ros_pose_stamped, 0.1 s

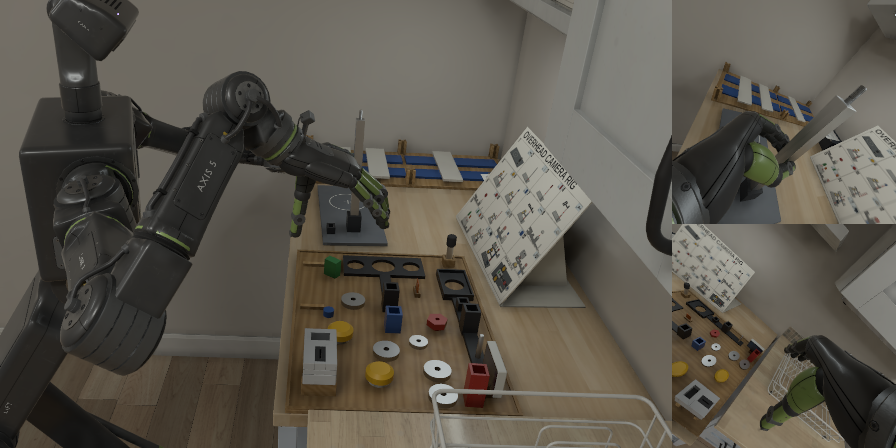R 369 -383 1252, 17 -2 -99, 98 -10 17, 96, tips 15 -12 123, 21 106 124, 4 106 125, -13 107 122, -28 104 102. L 605 239 1066, 91 -19 -36, -19 -98 4, 14, tips 14 -30 124, 23 -58 125, 6 -59 125, -10 -43 56, -22 -42 51. Base. Camera 126 -1154 1667, 27 85 -46, 96 -27 5
right_pose: {position: {x: 0.3690, y: -0.3832, z: 1.2517}, orientation: {x: 0.739, y: 0.669, z: 0.058, w: 0.064}}
right_gripper: {position: 0.0960}
right_thumb: {thumb_x: 0.0149, thumb_y: -0.0120, thumb_z: 0.1231}
right_index: {index_x: 0.0211, index_y: 0.1057, index_z: 0.1242}
right_middle: {middle_x: 0.0039, middle_y: 0.1063, middle_z: 0.1253}
right_ring: {ring_x: -0.0125, ring_y: 0.1067, ring_z: 0.1216}
right_little: {little_x: -0.0281, little_y: 0.1044, little_z: 0.1022}
left_pose: {position: {x: 0.6048, y: 0.2393, z: 1.0664}, orientation: {x: 0.821, y: -0.067, z: 0.563, w: 0.070}}
left_gripper: {position: 0.0142}
left_thumb: {thumb_x: 0.0136, thumb_y: -0.0297, thumb_z: 0.1241}
left_index: {index_x: 0.0225, index_y: -0.0585, index_z: 0.1253}
left_middle: {middle_x: 0.0063, middle_y: -0.0595, middle_z: 0.1254}
left_ring: {ring_x: -0.0103, ring_y: -0.0430, ring_z: 0.0557}
left_little: {little_x: -0.0220, little_y: -0.0420, little_z: 0.0510}
base: {forward: 0.0000, left: 0.0000, turn_left: 0.000}

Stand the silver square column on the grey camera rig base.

right_pose: {position: {x: 0.3688, y: -0.3835, z: 1.2516}, orientation: {x: 0.739, y: 0.669, z: 0.058, w: 0.063}}
left_pose: {position: {x: 0.6049, y: 0.2386, z: 1.0613}, orientation: {x: 0.821, y: -0.067, z: 0.563, w: 0.071}}
left_gripper: {position: 0.0004}
left_thumb: {thumb_x: 0.0193, thumb_y: -0.0567, thumb_z: 0.1141}
left_index: {index_x: 0.0210, index_y: -0.0444, index_z: 0.1202}
left_middle: {middle_x: 0.0055, middle_y: -0.0473, middle_z: 0.1199}
left_ring: {ring_x: -0.0104, ring_y: -0.0432, ring_z: 0.0552}
left_little: {little_x: -0.0213, little_y: -0.0411, little_z: 0.0518}
